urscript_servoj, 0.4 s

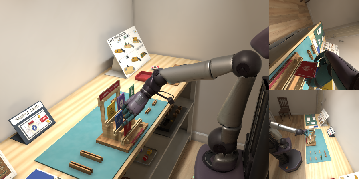R joints 12 -6 -5 116 53 54 -136, 464 5 140, 56 -11 -82, 18 98 0, 41, tips 15 7 124, 15 84 125, 6 43 69, -9 41 61, -21 40 55. Torso joints 501. Base. Camera 160 902 796, 25 -84 -47, -96 -27 -2
servoj([0.2177, -0.0961, -0.0813, 2.0333, 0.9288, 0.9338, -2.3720])
rq_move(145)
set_thumb([0.015, 0.007, 0.124])
set_index([0.015, 0.084, 0.125])
set_middle([0.006, 0.043, 0.069])
set_ring([-0.009, 0.041, 0.061])
set_little([-0.021, 0.040, 0.055])
set_torso([0.501])
set_base([0.000, 0.000, 0.0000])

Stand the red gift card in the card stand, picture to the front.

servoj([0.2199, -0.0844, -0.0891, 2.0376, 0.9488, 0.9397, -2.4042])
rq_move(186)
set_thumb([0.015, 0.011, 0.124])
set_index([0.016, 0.080, 0.125])
set_middle([0.006, 0.043, 0.070])
set_ring([-0.010, 0.041, 0.061])
